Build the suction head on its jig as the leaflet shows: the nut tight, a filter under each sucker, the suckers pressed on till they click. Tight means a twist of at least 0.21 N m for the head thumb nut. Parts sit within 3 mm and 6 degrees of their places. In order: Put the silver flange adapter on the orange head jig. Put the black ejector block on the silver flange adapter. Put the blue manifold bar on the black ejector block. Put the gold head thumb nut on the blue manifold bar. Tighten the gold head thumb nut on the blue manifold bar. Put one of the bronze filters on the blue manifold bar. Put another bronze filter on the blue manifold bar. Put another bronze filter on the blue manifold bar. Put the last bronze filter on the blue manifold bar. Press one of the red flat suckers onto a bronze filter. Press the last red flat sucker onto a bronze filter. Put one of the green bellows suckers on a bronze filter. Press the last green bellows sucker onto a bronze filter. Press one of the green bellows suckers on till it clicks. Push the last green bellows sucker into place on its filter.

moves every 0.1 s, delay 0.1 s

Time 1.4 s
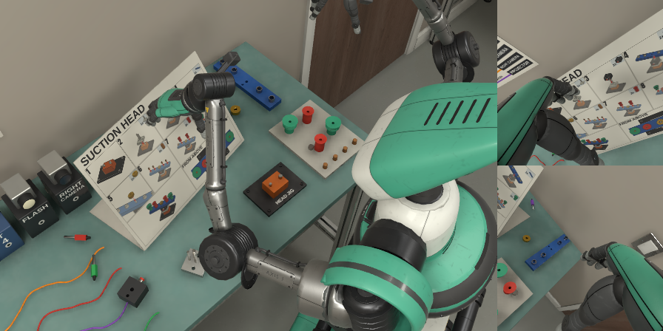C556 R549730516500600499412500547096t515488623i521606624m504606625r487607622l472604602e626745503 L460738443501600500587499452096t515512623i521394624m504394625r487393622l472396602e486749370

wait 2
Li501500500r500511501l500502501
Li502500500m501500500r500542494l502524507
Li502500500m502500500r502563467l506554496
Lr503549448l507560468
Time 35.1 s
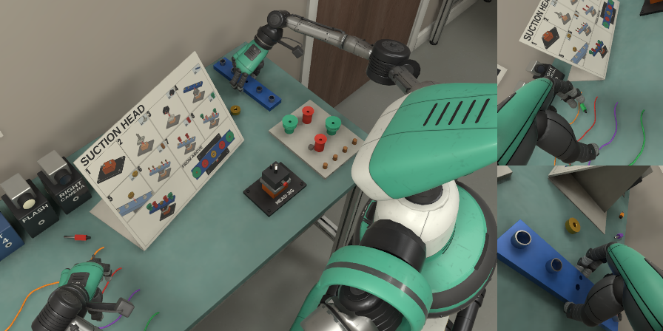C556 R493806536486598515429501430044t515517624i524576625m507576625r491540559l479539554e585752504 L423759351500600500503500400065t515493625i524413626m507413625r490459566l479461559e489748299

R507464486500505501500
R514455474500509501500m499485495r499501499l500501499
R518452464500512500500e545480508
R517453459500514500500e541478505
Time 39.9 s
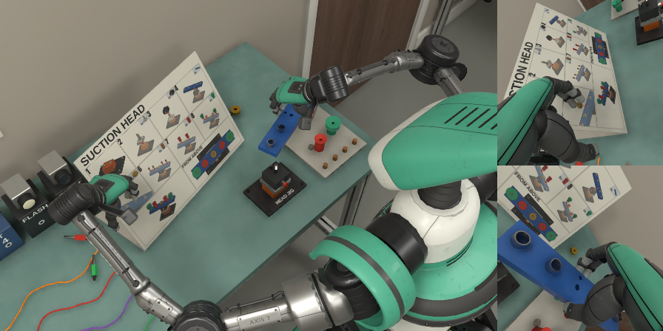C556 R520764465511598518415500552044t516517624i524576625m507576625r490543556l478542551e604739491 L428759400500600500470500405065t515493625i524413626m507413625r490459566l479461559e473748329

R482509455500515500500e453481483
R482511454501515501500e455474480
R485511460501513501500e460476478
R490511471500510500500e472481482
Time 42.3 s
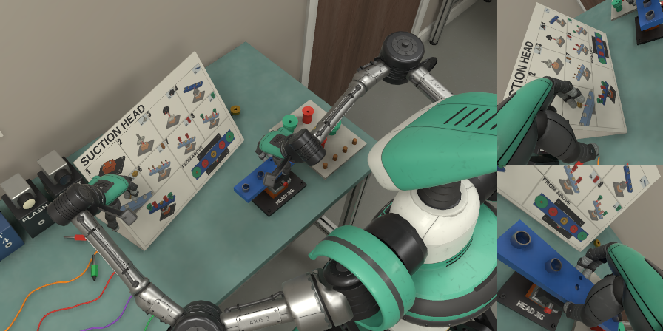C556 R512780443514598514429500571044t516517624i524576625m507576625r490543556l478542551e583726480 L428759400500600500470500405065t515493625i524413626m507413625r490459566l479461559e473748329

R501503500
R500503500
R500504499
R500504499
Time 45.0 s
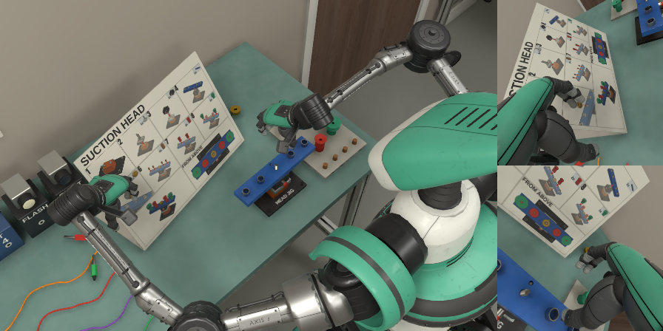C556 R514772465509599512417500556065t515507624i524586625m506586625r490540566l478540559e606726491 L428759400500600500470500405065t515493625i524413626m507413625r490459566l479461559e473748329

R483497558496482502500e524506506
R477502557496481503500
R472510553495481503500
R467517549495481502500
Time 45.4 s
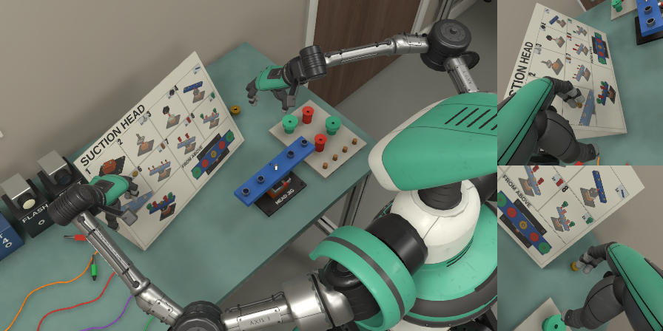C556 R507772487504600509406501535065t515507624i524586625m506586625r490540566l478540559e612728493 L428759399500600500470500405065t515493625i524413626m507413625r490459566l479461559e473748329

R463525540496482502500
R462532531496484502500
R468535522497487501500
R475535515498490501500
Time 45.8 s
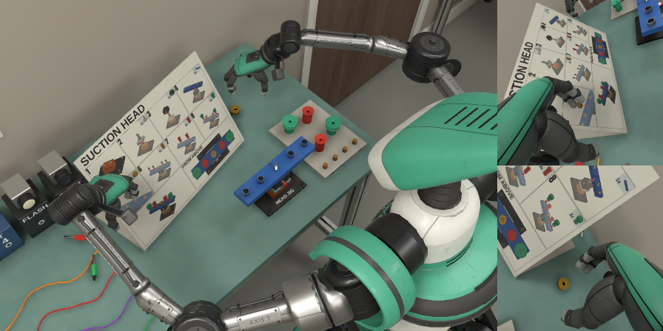C556 R491783506501600502400501507065t515507624i524586625m506586625r490540566l478540559e595738488 L428759400500600500470500405065t515493625i524413626m507413625r490459566l479461559e473748329

R484530508498493501500
R492525502499495501500
R497515499
R499506499500499500500
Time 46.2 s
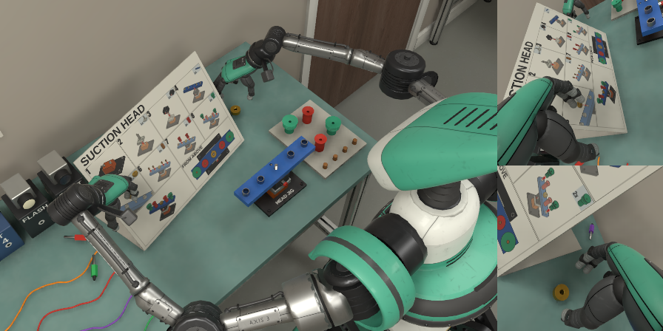C556 R485795509500600500400500498065t515507624i524586625m506586625r490540566l478540559e588744483 L428759400500600500470500405065t515493625i524413626m507413625r490459566l479461559e473748329

hold
hold
R500511499t500502500i500498500m500498500
R500523499t500505500i500495500m500495500e499507498
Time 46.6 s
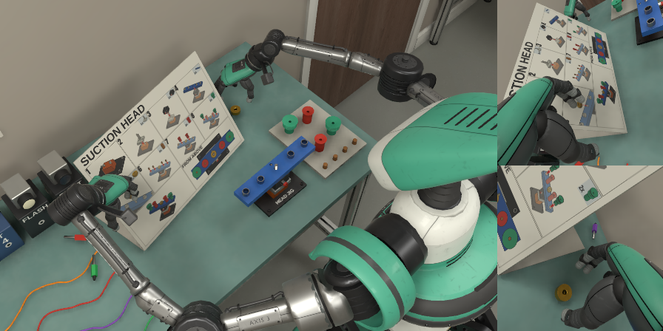C556 R485796509500600500400500497064t515507624i524586625m506586625r490540566l478540559e587745483 L428759400500600500470500405065t515493625i524413626m507413625r490459566l479461559e473748329

R500527499t500505500i500495500m500495500
R500521501t500505500i500495500m500495500
R500512500t500504500i500495500m500495500
Rt500504500i500495500m500495500
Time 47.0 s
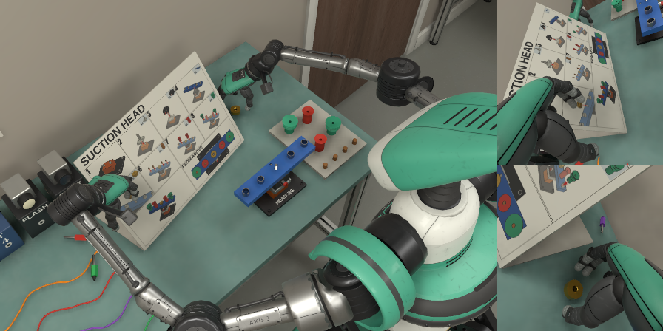C556 R485806509500600500400500497053t515512624i524580625m506580626r490540566l478540559e586748482 L428759400500600500470500405065t515493625i524413626m507413625r490459566l479461559e473748329

Rt500504500i500495500m500495500
Rt500504500i500495500m500495500
R501500500t500504500i500495500m500495500
Rt500504500i500495500m500495500
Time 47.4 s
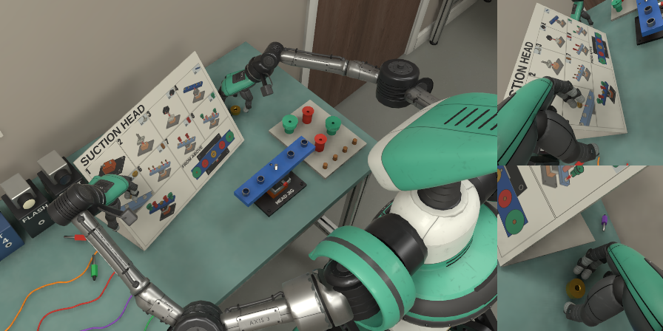C556 R485806509500600500400500497041t515517624i524573625m506573626r490540566l478540559e587748482 L428759400500600500470500405065t515493625i524413626m507413625r490459566l479461559e473748329

Rt500504500i500495500m500495500
Rt500504500i500495500m500495500
Rt500504500i500495500m500494500
Rt500505500i500495500m500494500
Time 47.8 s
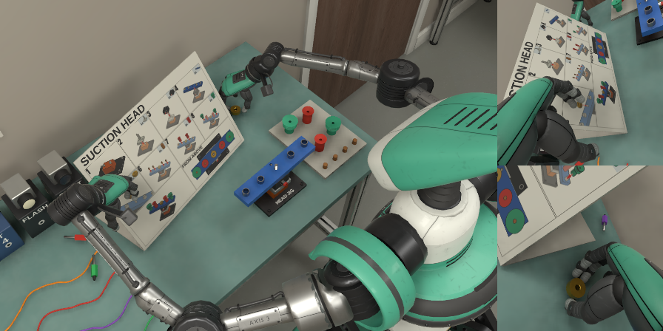C556 R485806509500600500400500497030t515522624i524567625m506567626r490540566l478540559e587748482 L428759400500600500470500405065t515493625i524413626m507413625r490459566l479461559e473748329

Rt500505500i500495500m500494500
Rt499500500i500494500m500499500
Rt500505499i500498499m500497498
Rt501512497i499497498m500495497r500500498l500500499
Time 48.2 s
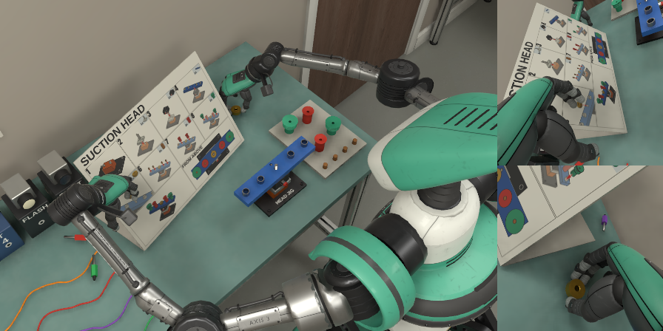C556 R485806509500600500400500497025t515523625i524562626m506564626r490540566l478540559e587748482 L428759400500600500470500405065t515493625i524413626m507413625r490459566l479461559e473748329

R500500500t501514497i499497499m500494498r500500497l501500497
Ri499496499
Ri499494499r500500497l501501498
Ri499494498m499493497r500500497l500500498
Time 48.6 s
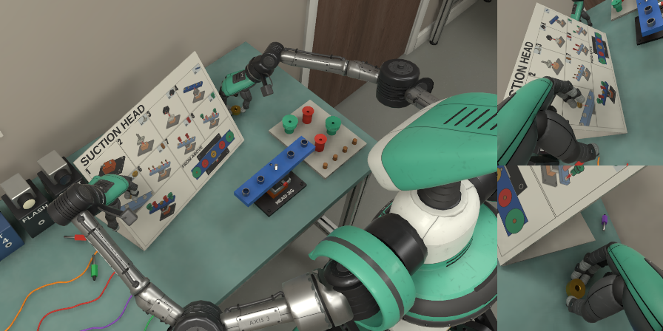C556 R485806509500600500400500497023t515525624i524563626m507564626r490540563l479540556e587748482 L428759400500600500470500405065t515493625i524413626m507413625r490459566l479461559e473748329

R500498499r500500497l500500498
R503488498500498501500
R508476495500494501500t501513497r500500497l500501498
R518467489500484500500l500501498
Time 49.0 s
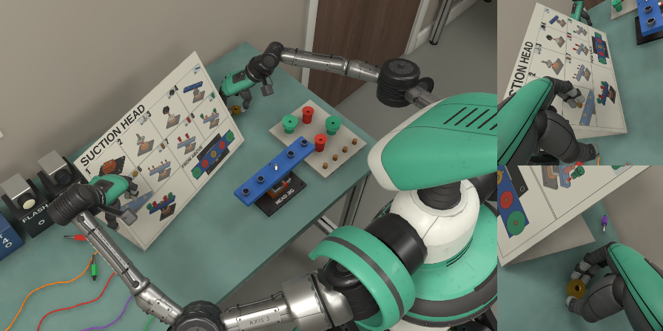C556 R486803508500600500400500495023t515525624i524563625m506563625r490540560l479540554e589747484 L428759400500600500470500405065t515493625i524413626m507413625r490459566l479461559e473748329

R527464482500475500500t501514496i499494498m500493497r500501498l500501498
R530467479500469501500t501516496i499493498m500492497r499501498l500501498
R528471478500468500500e514493506
R525475476499467500500r500501499e507492503
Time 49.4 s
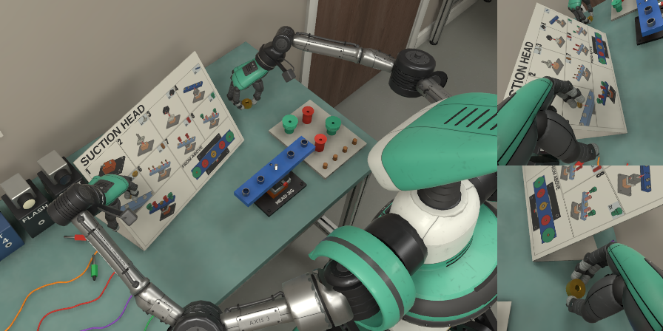C556 R496789501499600500408499460023t515525624i524563625m506563625r490541557l478542551e598744488 L428759400500600500470500405065t515493625i524413626m507413625r490459566l479461559e473748329

R523478474499467500500r500502499e502493502
R522483471499467499500e499496500
R520487470499468499500e495498498
R518490468499468500500e493497498
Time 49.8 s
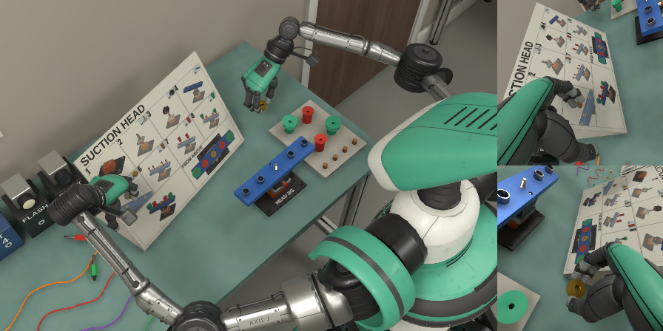C556 R506781490499600500436499423023t515525624i524563625m506563625r490543556l478542551e598742489 L428759400500600500470500405065t515493625i524413626m507413625r490459566l479461559e473748329

R516493467499467500500
R515496465500467499500
R513496464500467499500
R511496463499467499500
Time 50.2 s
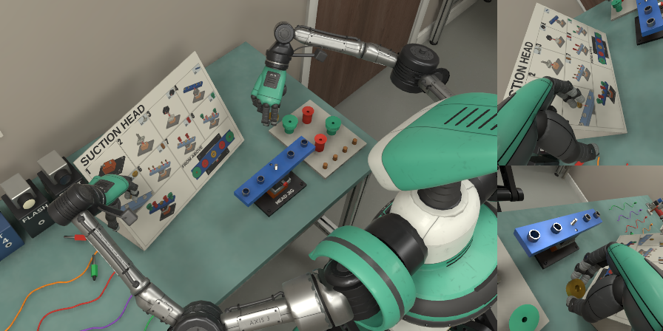C556 R513779476500600499478499402023t515525624i524563625m506563625r490543556l478542551e594742487 L428759400500600500470500405065t515493625i524413626m507413625r490459566l479461559e473748329

R509494462499468499500
R505492459500468499500e476495488
R501490457500468499500e474490485
R497488457500470499500e470484482
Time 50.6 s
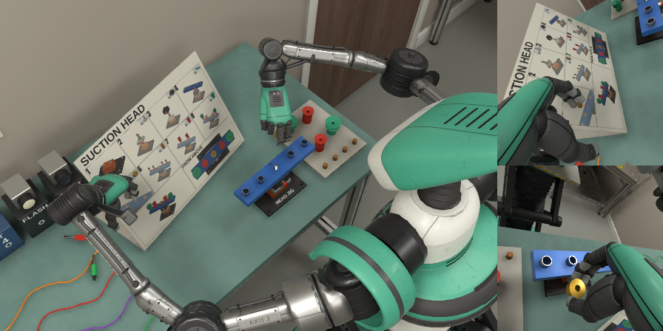C556 R516776460501600499525499403022t515525624i524563625m506563625r490543556l478542551e585740482 L428759400500600500470500405065t515493625i524413626m507413625r490459566l479461559e473748329

R494488459500473499500e471479480
R494494467500480499500e476481482
R495500477499487499500e484487486
R498502489499493500500e492493493
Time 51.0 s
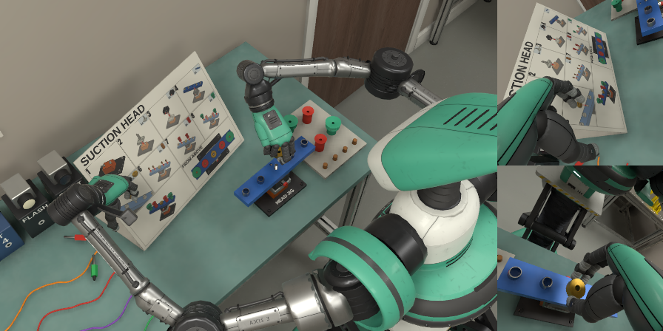C556 R513773444502600500557499418022t515525624i524563625m506563625r490543556l478542551e575733475 L428759399500600500470500405065t515493625i524413626m507413625r490459566l479461559e473748329

hold
hold
hold
hold
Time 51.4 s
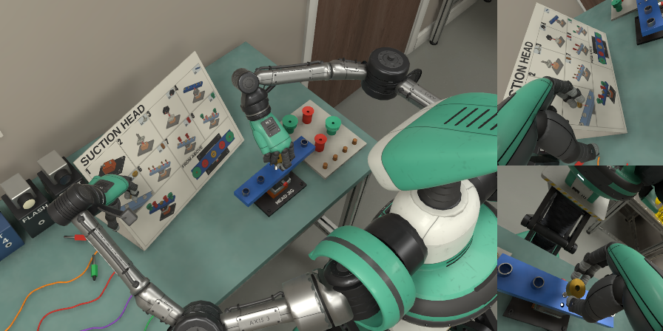C556 R513773443502600499560498420022t515525624i524563625m506563625r490543556l478542551e575732474 L428759400500600500470500405065t515493625i524413626m507413625r490459566l479461559e473748329

R499502499
R499504499501500501500e500497500
R499505500501500502500e503494502
R500505500e502494502
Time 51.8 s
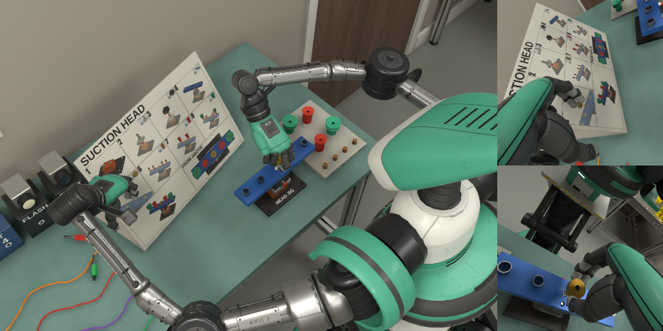C556 R513775442501600500560500420022t515525624i524563625m506563625r490543556l478542551e575731475 L428759400500600500470500405065t515493625i524413626m507413625r490459566l479461559e473748329

R500505500
R500505500t502516496
R500505500
R500505500
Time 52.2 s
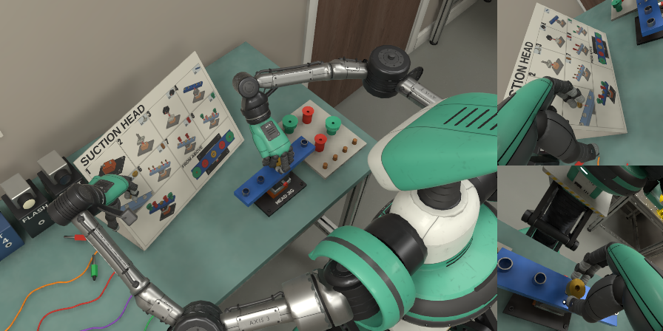C556 R513777442500600500560500420023t515525624i524563625m506563625r490543556l478542551e575731475 L428759400500600500470500405065t515493625i524413626m507413625r490459566l479461559e473748329

R500505500
R501506500
R501506500
R500505500
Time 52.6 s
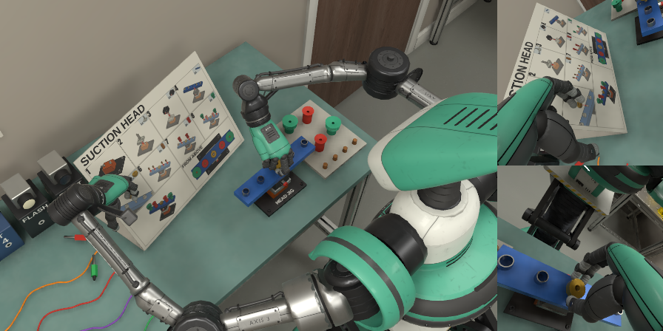C556 R513780442501600500560500420022t516525624i524563625m506563625r490543556l478542551e575732475 L428759400500600500470500405065t515493625i524413626m507413625r490459566l479461559e473748329

hold
R500499500
hold
R500500500
hold
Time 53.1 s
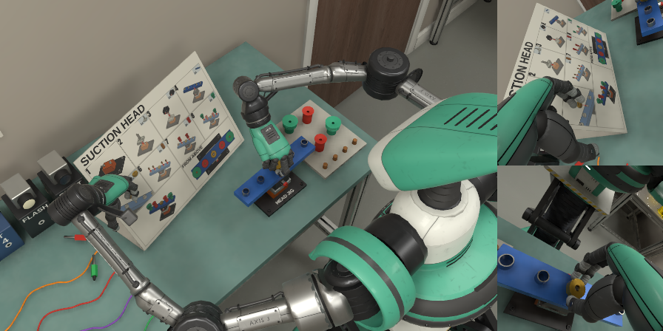C556 R513780442500600500560500420022t516525624i524563625m506563625r490543556l478542551e575733475 L428759400500600500470500405065t515493625i524413626m507413625r490459566l479461559e473748329

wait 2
R500500500500502500500
R500500500500508500500
R500500501500518500500
R500500501500533500500
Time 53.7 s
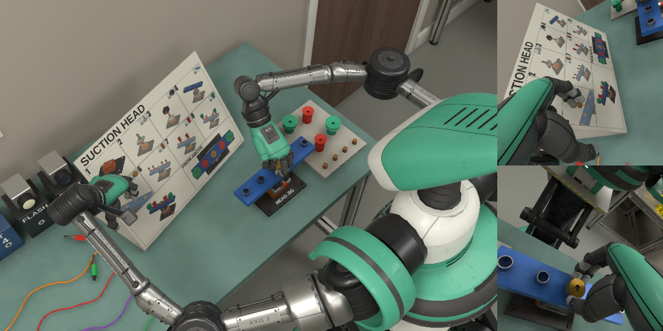C556 R513780442501600500553500415022t515526624i524563625m506563625r490543556l478542551e578733477 L428759400500600500470500405065t515493625i524413626m507413625r490459566l479461559e473748329

R501500501500545500500e536500526
R501500501500551500500
R501500500500553500500e544493523
R501500500500553500500
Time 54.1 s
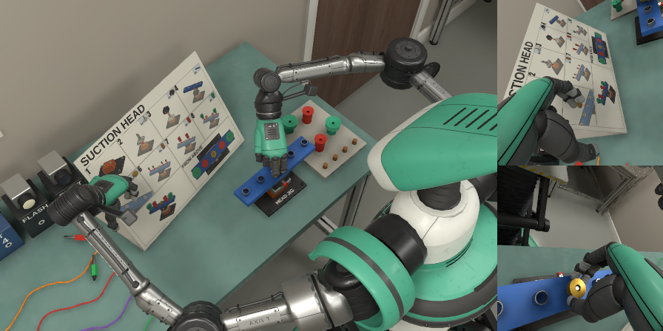C556 R512780442501600501491501400022t514526624i524563625m506564625r490543556l478542551e594732487 L428759400500600500470500405065t515493625i524413626m507413625r490459566l479461559e473748329

R501500500500552501500
R501500500500550501500e533478509
R501500500500548501500e525465503
R501500500500545500500
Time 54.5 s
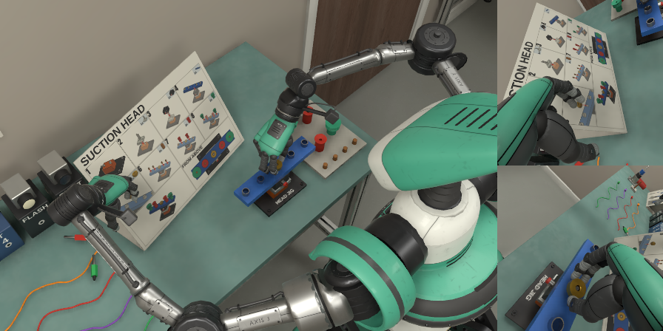C556 R512780442501600500426501433022t514526624i524563625m506564626r490543556l478542551e607723491 L428759400500600500470500405065t515493625i524413626m507413625r490459566l479461559e473748329

R501500499500542500500t504515496i498492497e507466494
R501501499500541500500e499479495
R501501499501544500500e491495497
R501500499501547500500
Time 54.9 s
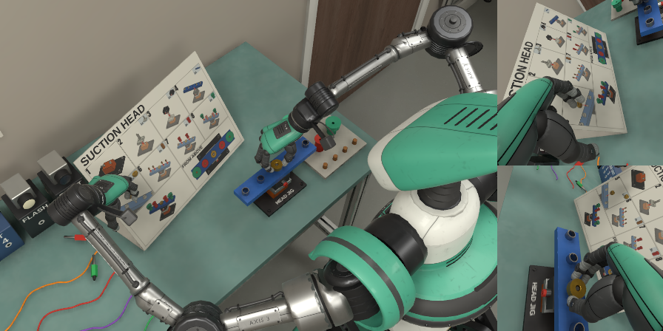C556 R512780443501600500401501488022t514526624i523563625m506564626r490543556l478542551e607714489 L428759400500600500470500405065t515493625i524413626m507413625r490459566l479461559e473748329

R501500499501550500500
R501500499501552500500
R501500498501553500500
R501500498501553500500e455492474
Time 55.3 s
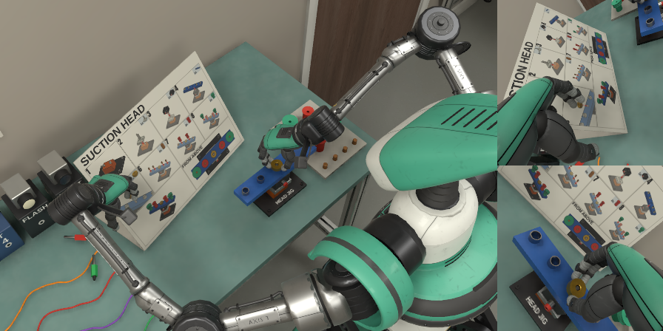C556 R512780443500600499418501557022t515526624i523563625m506564626r490543556l478542551e594712484 L428759400500600500470500405065t515493625i524413626m507413625r490459566l479461559e473749329

R501501498501553499500
R501501498501552499500e458496468
R501501497501552499500
R501501497500553499500e467501469
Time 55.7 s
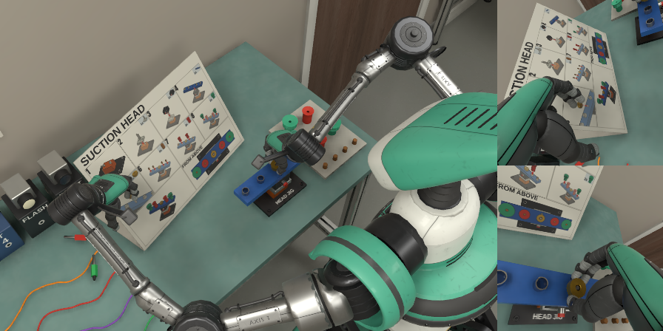C556 R513780443500600500471500596022t515526624i523563625m506564626r490543556l478542551e581710475 L428759400500600500470500405065t515493625i524413626m507413625r490459566l479461559e473748329

R500501497500553499500
R500500498500550499500e476523483
R500500498500533499500
R501501498500513499500
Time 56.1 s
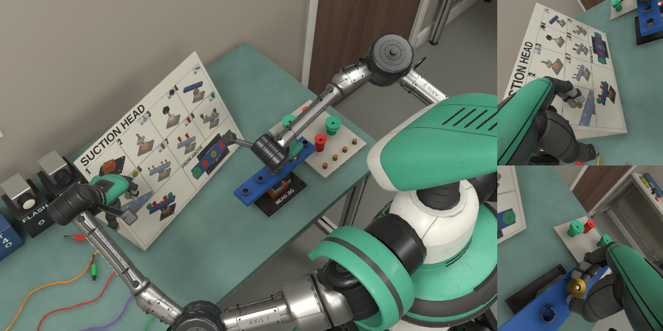C556 R512780443500600500551500586022t516527624i523564625m506564626r490543556l478542551e569716465 L428759400500600500470500405065t515493625i524413626m507413625r490459566l479461559e473748329

hold
hold
R500499500500500500500
hold
R500500499
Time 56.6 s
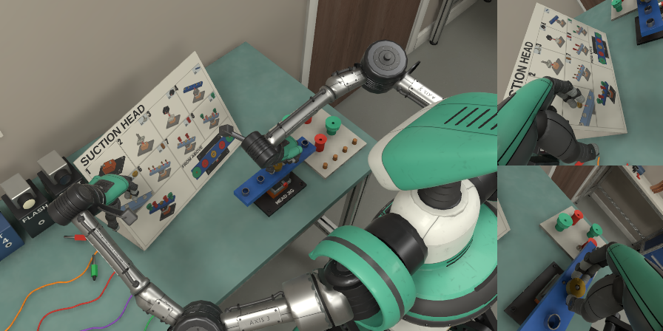C556 R513780443500600500555500583022t516526624i523564625m506564626r490543556l478542551e569717465 L428759400500600500470500405065t515493625i524413626m507413625r490459566l479461559e473748329

hold
R500499500
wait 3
Rt501514497m500491497
R500500499500499500500t500507499i499495499m500495499
R500501498500498500500t500501500i500501500m499500500
R500501498500495500500t500499500m500501500
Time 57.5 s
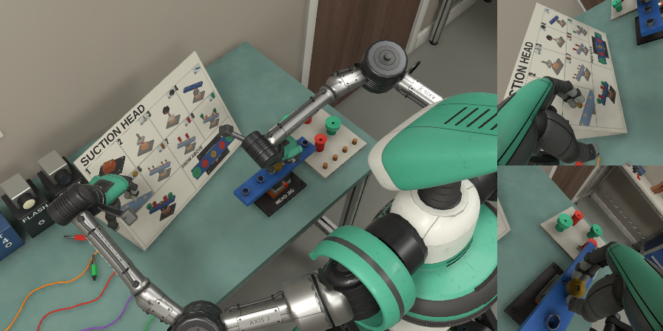C556 R513780443500600501554499584024t516526624i524564625m506564626r490543556l478542551e569717465 L428759400500600500470500405065t515493625i524413626m507413625r490459566l479461559e473748329

R500501498500491500500t500499500i500501500m500502500e503502504
R500500499500479500500t500498500i500501500e507488504
R500500499499463500500t500497500i500502500m500502500e516473507
R500500500500451500500t500495500i500506500m500508499r500499504l500499503
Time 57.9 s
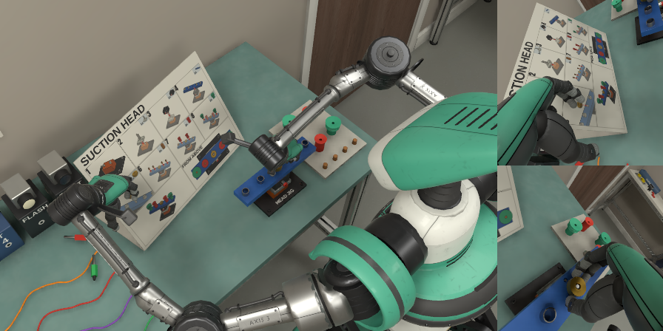C556 R512780443501600500525500597029t516524624i524568626m506567626r490543556l478542551e572712467 L428759400500600500470500405065t515493625i524413626m507413625r490459566l479461559e473748329

R501499500500447500500t499497500i500507500
R501500500500446500500i500504500m500505499r500497504l501498506
R500499501500447501500m501500500r500499505
R500499501499447501500i500499500m500499500r500499505l500500503
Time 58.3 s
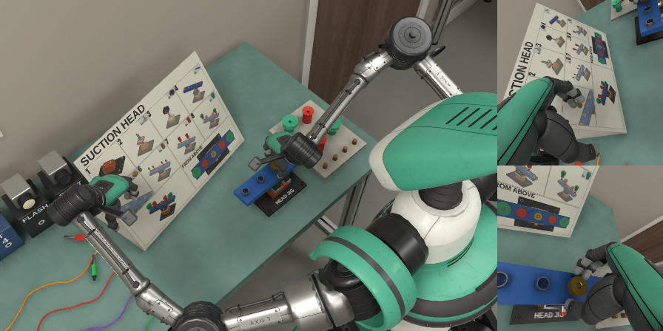C556 R512780442501600501449500586038t515521624i524574626m506574625r490540562l479539557e585708477 L428759400500600500470500405065t515493625i524413626m507413625r490459566l479461559e473748329

R501499501499447500500m500499500r500501503l500500502e546505528
R501499500500446500500r500500502
R500500500500446500500r500500502e540512520
R499499501499449501500l500500501
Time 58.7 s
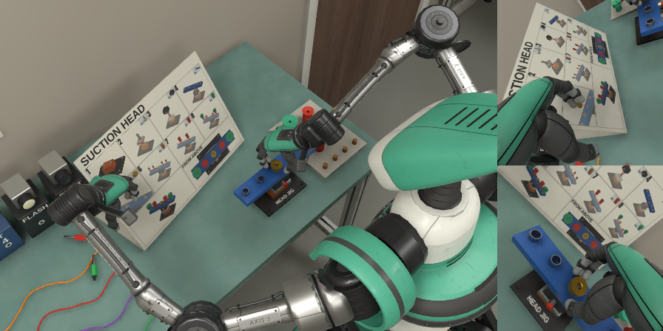C556 R513780442502600501403501524037t515520624i524573626m506573625r490540565l479539559e602711487 L428759400500600500470500405065t515493625i524413626m507413625r490459566l479461559e473748329

R500499502498454501500
R500499502498458500500
R499500501499459500500
R499500500499459500500e496518503
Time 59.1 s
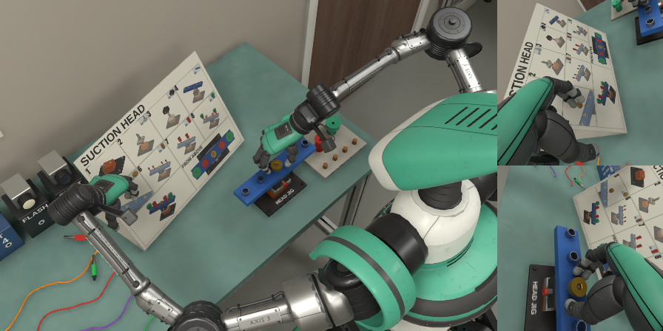C556 R513780442501600501408501461037t515520624i524573626m506573625r490540566l478539559e609718490 L428759400500600500470500405065t515493625i524413626m507413625r490459566l479461559e473748329

R500500501499457500500
R500499501499454500500
R500500500499450499500e471525494
R500500500499447499500
